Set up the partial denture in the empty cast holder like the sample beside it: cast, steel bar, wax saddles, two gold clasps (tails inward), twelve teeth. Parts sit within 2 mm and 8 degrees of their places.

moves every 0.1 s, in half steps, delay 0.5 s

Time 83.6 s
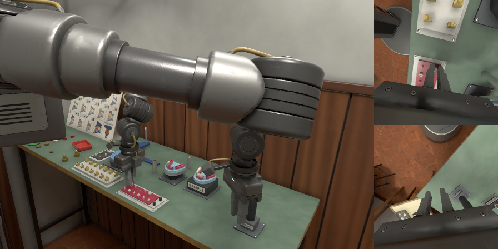C519 R535613398500600501468499595022e532520342 L450639478500600500559500581009e438541532

L602494579500608500500e507458504
L606500580500614498500e516464494
L599500574500606498500e522468487
L580498559500586498500e520474486
L554500540500560498500
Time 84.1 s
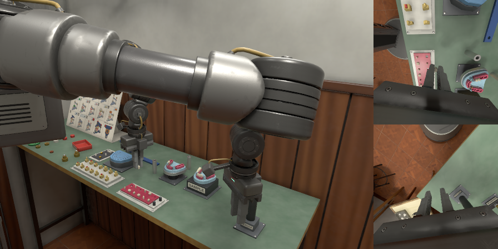C519 R535613398500600501468499595022e532520342 L459623484500600500581500558009e441526535

L528504521500532498500
L508504508500514500500
hold
hold
hold
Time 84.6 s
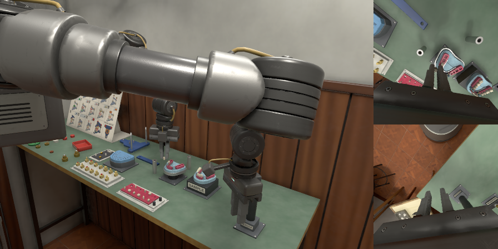C519 R535613398500600501468499595022e532520342 L482622502499600500598501478009e445517534

hold
hold
hold
hold
L502512500
L502520499500498500500
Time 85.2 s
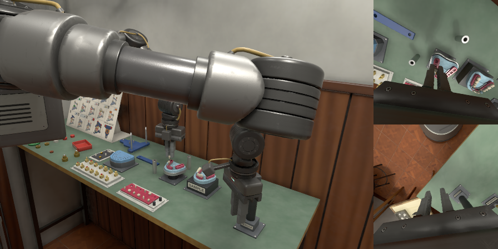C519 R535613398500600501468499595022e532520342 L486623504500600500593500464009e446517533

L502524499
L500518498
L500514502
hold
L500510502
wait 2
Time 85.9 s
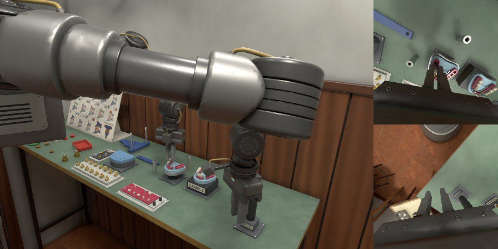C519 R535613398500600501468499595022e532520342 L486626504500600500594500465009e447519532

L500502502
L500496500
L500484500
L498474500
L498478500
L498490500
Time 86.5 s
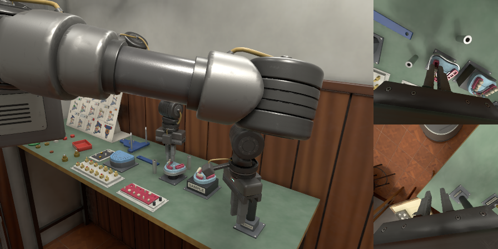C519 R535612398500600501468499595022e532520342 L486627504500600500594500465009e447520532

hold
hold
hold
hold
hold
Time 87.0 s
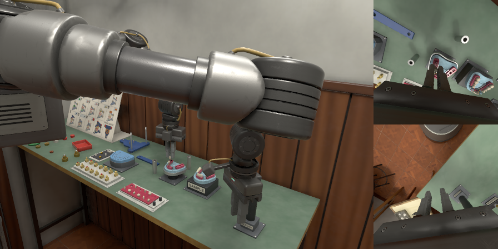C519 R535612398500600501468499595022e532520342 L486623504500600500594500465009e446518533

hold
hold
L498510500
L498518500
L498522500
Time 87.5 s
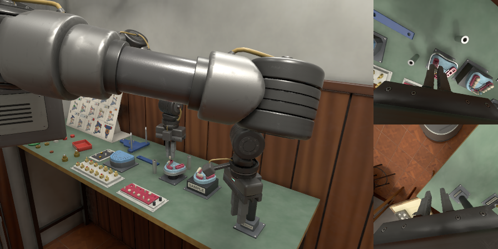C519 R535613398500600501468499595022e532520342 L486623504500600500594500465009e446517533

L500518500
L500512500
L500508500
L498506500
hold
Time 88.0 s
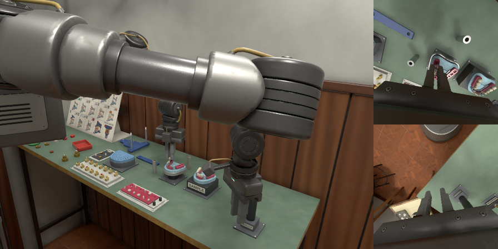C519 R535613398500600501468499595022e532520342 L486625504500600500594500465009e446519533

hold
L500500500500500500510
L500500500500500500506
hold
hold
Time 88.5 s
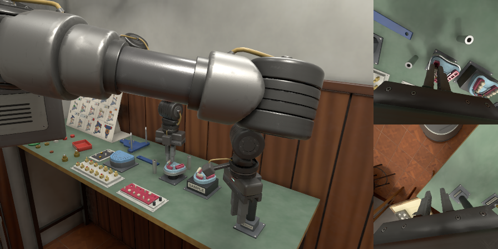C519 R535613398500600501468499595022e532520342 L486628504500600500594500465009e446521532

L500498500
L500486500
L498474500500500500503
L498472500
L498478493500494500500
L490488473500476500500e505496495
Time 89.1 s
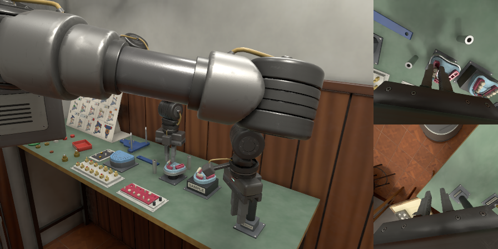C519 R535613398500600501468499595022e532520342 L486628504500600500594500465015e446521532

L479496450500452500500e506504493
L465500415500424500500
L456500392500400500500
L452502377500386500500
L450512377500384500500
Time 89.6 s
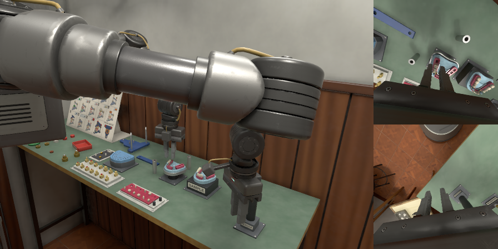C519 R535613398500600501468499595022e532520342 L485623503500600500594500467018e446518533

L453532388500394500500e529562441
L463550408500410500500
L475568440500438502500
L486574466500464502500
L493562488500486500500
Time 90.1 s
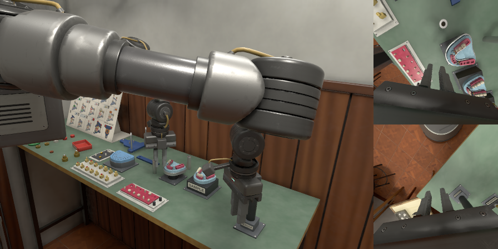C519 R535613398500600501468499595022e532520342 L476623481500600500593500537018e449524529

L497542497
L500520500
hold
hold
hold
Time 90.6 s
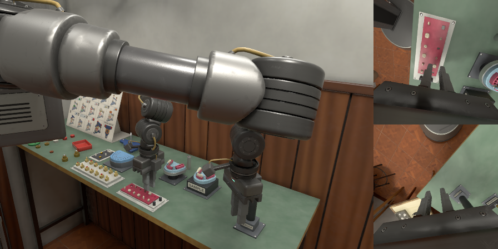C519 R535613398500600501468499595022e532520342 L469637465499600500559500580018e452540516

hold
hold
hold
L500500500500500500482
hold
hold
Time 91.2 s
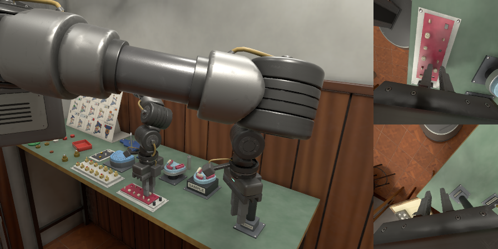C519 R535613398500600501468499595022e532520342 L469641464500600501559500581018e451544515

hold
hold
hold
L498492500
L498476500
L501450504498504500500
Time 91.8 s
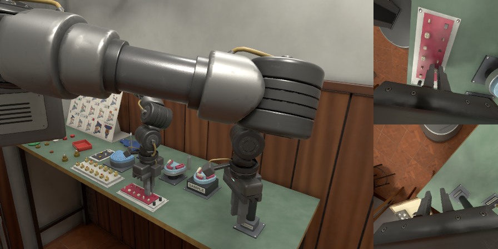C519 R535613398500600501468499595022e532520342 L469641465500600500559500581009e451543515

L505424514500512500500e511444521
L514418536500530500500e508424533
L527430566500556502500e495422546
L538456598500584502500e477430558
L547480619500602500500
L551494630500612500500
L551500630500614500500
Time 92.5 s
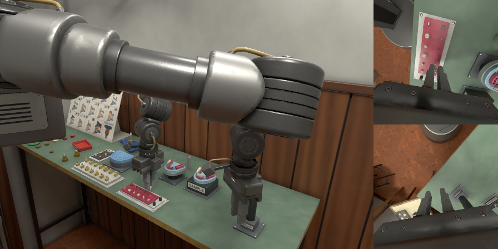C519 R535613398500600501468499595022e532520342 L470632465500600500561500579009e452538518

L546498614500602500500
L537500592500582498500
L525500560500556498500
L511504531500530498500
hold
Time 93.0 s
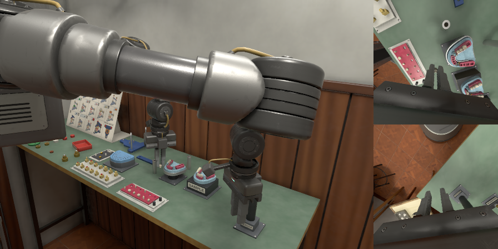C519 R535613398500600501468499595022e532520342 L479623487500600500597500524009e448523530

L500502502
hold
hold
hold
hold
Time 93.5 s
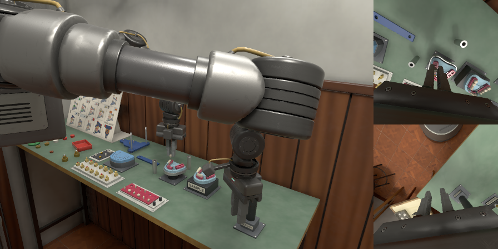C519 R535613398500600501468499595022e532520342 L487623507500600500594500465009e445518534

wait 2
L500510500e508500494
L502520500e508508492
L502522500
L502520500
L502512500
L500510500
hold
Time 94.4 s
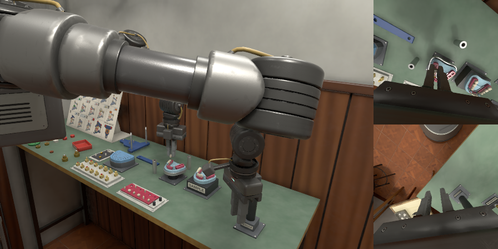C519 R535613398500600501468499595022e532520342 L487624507500600500594500465009e445518534

hold
hold
hold
L499502498500500502510
L500500498500500500506
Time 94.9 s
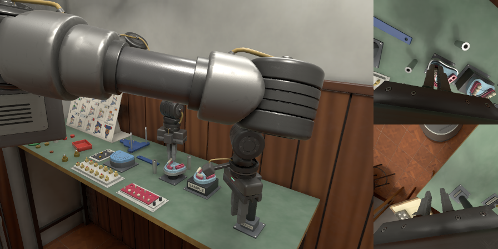C519 R535613398500600501468499595022e532520342 L487628507500600500594500465009e446520532

hold
L500500500500500500500
L498498500
L500486500
L500474500
L498470500500502500500
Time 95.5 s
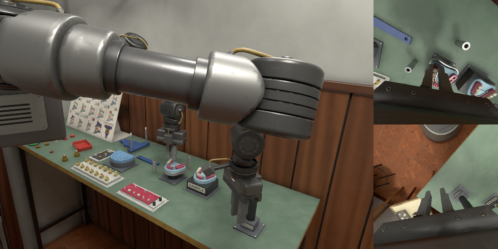C519 R535613398500600501468499595022e532520342 L487628507500600500594500465015e446520532

L495478495500508500500
L484490480500528500500
L473496460500552500500
L455500433500582500500
L441498413500604500500
L430500400500616500500e523504475
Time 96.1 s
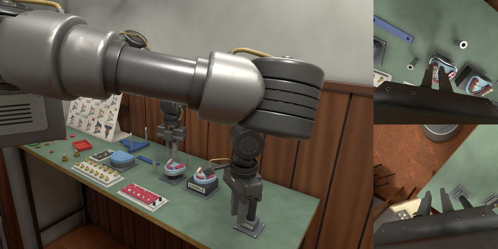C519 R535613398500600501468499595022e532520342 L487624507500600500593500464015e446518533

L426500397500620500500e526510469
L425504395500622502500e535514457
L428508400500620502500e545512443
L434528408500612502500e544528439
L445548421500598500500e525564448
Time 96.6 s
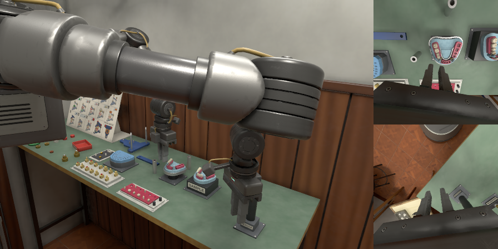C519 R535613398500600501468499595022e532520342 L478623494500600500558500418015e448515532

L460568443500572500500e505586464
L475574467498544500500e491582477
L488562489500520500500e488560489
L495544497e486544497
L500520498
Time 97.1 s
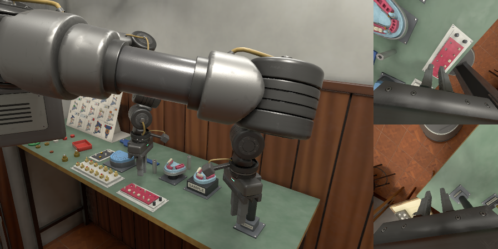C519 R535613398500600501468499595022e532520342 L461626470500600500466500406015e456519521

hold
L500500500
hold
hold
hold
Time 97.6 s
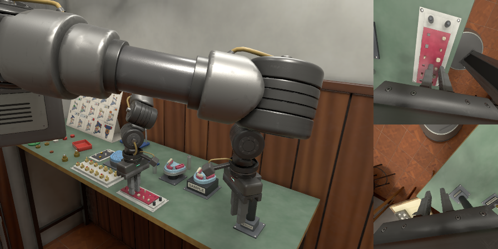C519 R535613398500600501468499595022e532520342 L456640464500600501441500419015e455535515

hold
hold
L500500498500500500485
hold
hold
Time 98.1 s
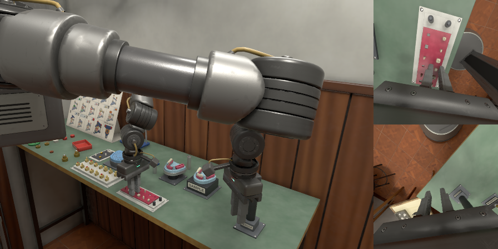C519 R535613398500600501468499595022e532520342 L456640464500600501441500419015e455536515

hold
L500492500
L500476500
L503450503500496500500
L512424509500488500500
L533416527500468500500
L556430549500442500500
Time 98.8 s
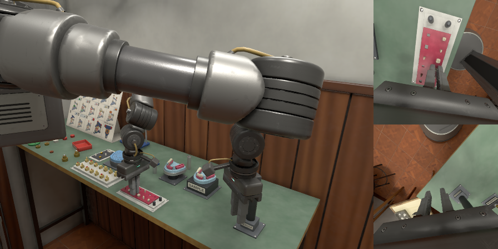C519 R535613398500600501468499595022e532520342 L456640464500600501441500419007e455536515

L582456570500416500500
L599480584500396500500
L608494590500388500500e481490526
L608500590500386500500e488496516
L598500580500400498500
